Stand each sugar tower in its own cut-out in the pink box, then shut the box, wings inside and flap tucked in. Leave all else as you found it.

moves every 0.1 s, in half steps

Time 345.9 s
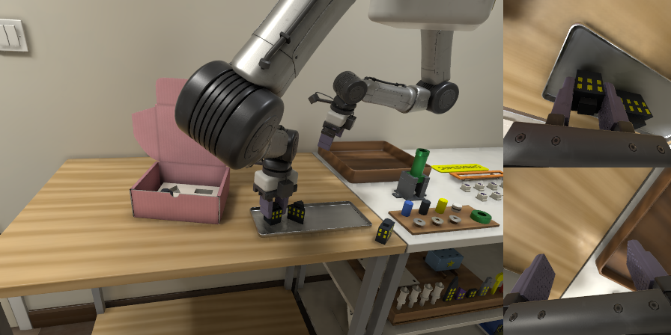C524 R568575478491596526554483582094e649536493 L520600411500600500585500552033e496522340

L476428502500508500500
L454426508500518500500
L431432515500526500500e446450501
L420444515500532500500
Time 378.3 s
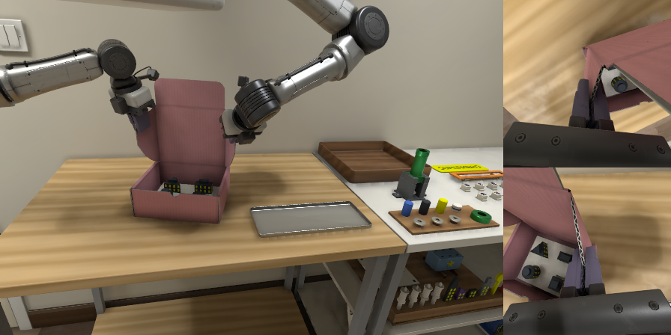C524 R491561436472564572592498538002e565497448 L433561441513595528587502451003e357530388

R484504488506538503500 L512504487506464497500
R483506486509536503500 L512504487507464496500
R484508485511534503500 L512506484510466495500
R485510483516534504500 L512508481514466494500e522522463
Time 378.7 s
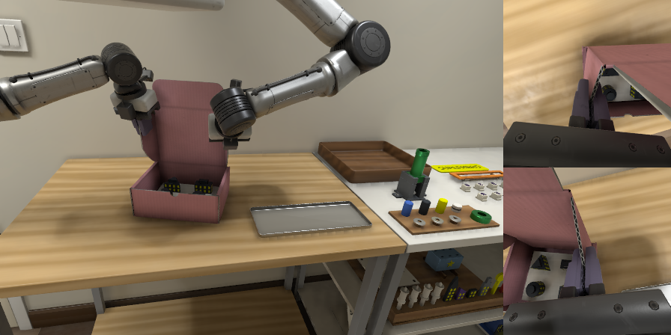C524 R488562433491557581599497513002e561505432 L435562438508593537597502475003e363535381

R485512481518532504500 L512510478518468495500
R487516479523528505500 L509514479520472494500
R488520478526524505500 L506518476525478494500
R489524476530518503500 L505522472529482492500
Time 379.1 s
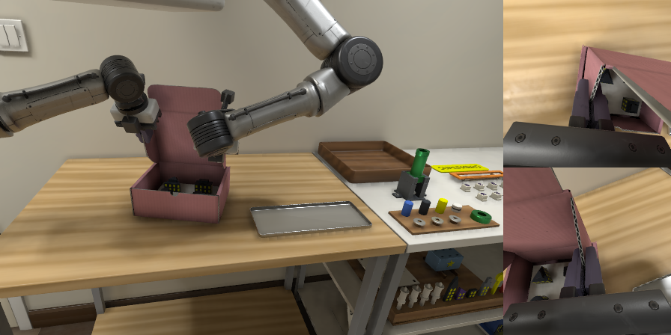C524 R485566429506542591600500494002e553513417 L437565433503584554600500494003e365539370

R494526475534510502500e459522436 L501524470532490495500
R496530475535504500500e461512433 L499526472534496496500
R499532475537500496500e461510436 L498530473534502499500
R499532477537498496500e456514445 L498530476534504499500
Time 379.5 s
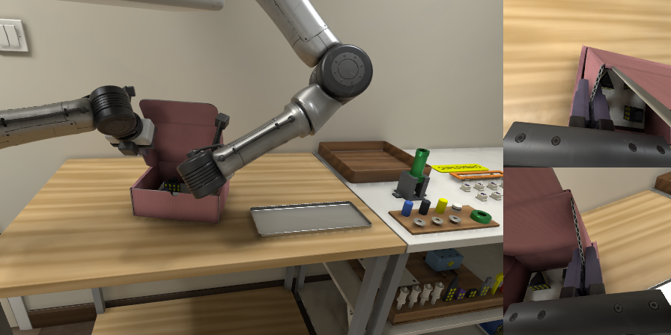C524 R485572424508517598600501492002e545517404 L437571428504567574600499496003e363540357

R501530482531498496500e460512452 L497528480530504501500
R501524487524498498500e465510461 L500522486521502501500
R501514493514498497500e478506477 L500512492513500501500
L500504497503500500500
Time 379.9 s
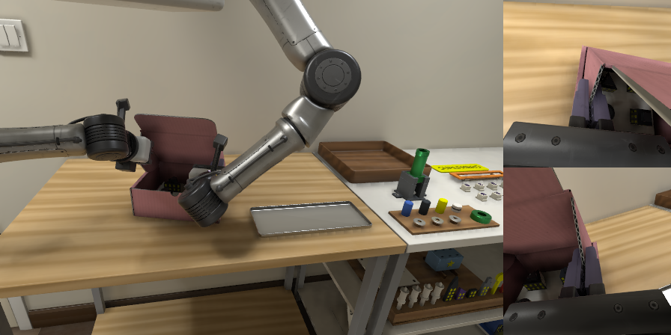C524 R485576421506502600600500494002e538519396 L436574425505555583600500494003e362539350

hold
hold
L500500500499500501513
hold
hold
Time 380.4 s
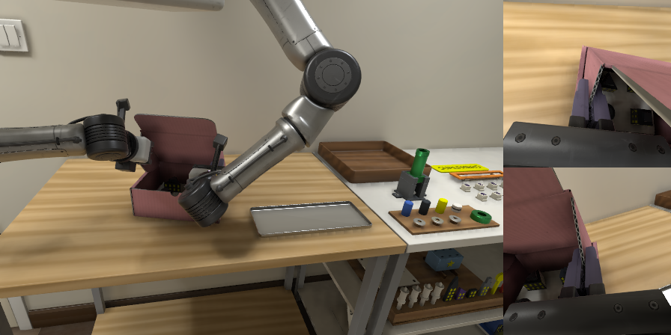C524 R485575422506502600600500494002e538519396 L436574425505556583600500494007e362539350

hold
L501498496
L499484477
L497470456
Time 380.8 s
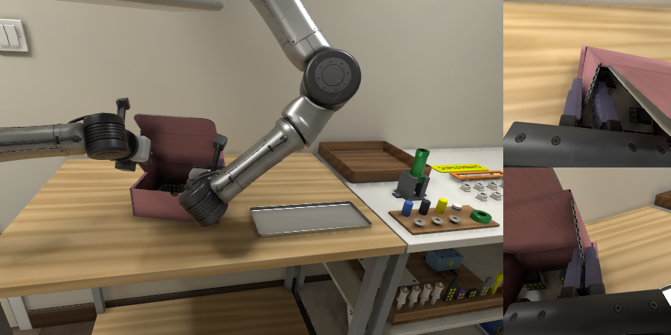C524 R485576422506502600600500494002e538519396 L436573424505556583600500494016e361539349

L496462441e485488461
L496460441500502500500e481486462
L490462455499510504500e472484477
L484468474496518510500
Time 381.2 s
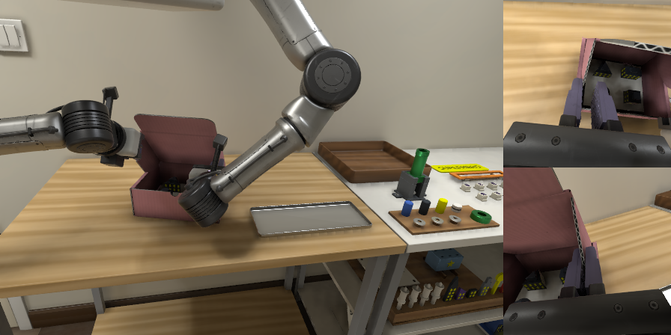C524 R485576422506502600600500494002e538519396 L435565412507557582600501491016e357536342

L477474495495526517500
L476480508495530520500
L478484512495532520500
L479484513495532517500e448470547
